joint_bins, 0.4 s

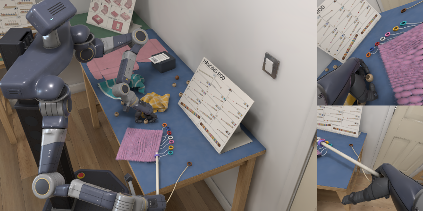R joints 86 45 -77 75 85 -66 -32, 465 -369 778, -5 41 -91, 97 23 6, 36, tips 60 -13 115, 21 42 62, 5 33 87, -10 37 59, -15 24 69. L joints 34 80 -132 120 19 -75 119, 376 123 781, 0 0 -100, -100 -9 0, 20, tips 17 -22 106, 17 -71 108, 6 -44 74, -10 -41 67, -21 -39 59. Torso joints 543. Base. Camera 560 -1169 1953, -7 77 -63, 100 7 -2

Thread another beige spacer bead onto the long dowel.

128 128 128 128 128 128 128 95 128 128 128 128 128 128 128 128 128 128 128 128 128 128 128 127 128 126 127 127 129 130 43 128 124 128 128 132 128 128 128 128 128 128 128 128 128 128 128 128 128 128
